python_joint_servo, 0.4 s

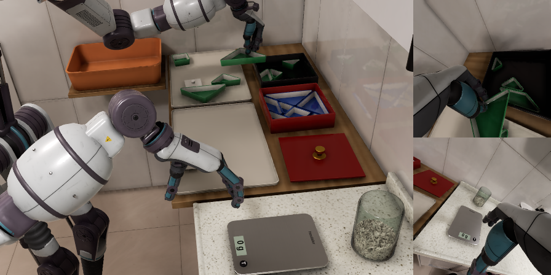R joints 34 35 -35 121 28 -85 31, 597 -121 204, 0 0 -100, 97 26 0, 119, tips 21 -14 152, 30 130 154, 6 130 154. L joints 2 43 31 92 22 -91 46, 434 786 121, -8 -20 -98, -32 -92 22, 0, tips 21 -49 153, 34 -67 154, 9 -68 154. Torso joints 569. Base. Camera 899 -774 864, -32 75 -58, 93 36 -6
right.servo_j([0.585, 0.611, -0.608, 2.103, 0.496, -1.483, 0.549])
right.gripper.move(0.119)
right.move_thumb(0.021, -0.014, 0.152)
right.move_index(0.030, 0.130, 0.154)
right.move_middle(0.006, 0.130, 0.154)
left.servo_j([0.032, 0.743, 0.538, 1.602, 0.387, -1.586, 0.802])
left.gripper.move(0.000)
left.move_thumb(0.021, -0.049, 0.153)
left.move_index(0.034, -0.067, 0.154)
left.move_middle(0.009, -0.068, 0.154)
torso.move(0.569)
base.move(0.000, 0.000, 0.000)

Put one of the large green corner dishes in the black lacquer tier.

right.servo_j([0.584, 0.612, -0.606, 2.104, 0.498, -1.481, 0.549])
right.move_middle(0.006, 0.130, 0.155)
left.servo_j([0.356, 0.761, 0.288, 1.352, 0.311, -1.540, 0.827])
left.move_thumb(0.023, -0.066, 0.146)
left.move_index(0.032, -0.059, 0.151)
left.move_middle(0.008, -0.060, 0.150)
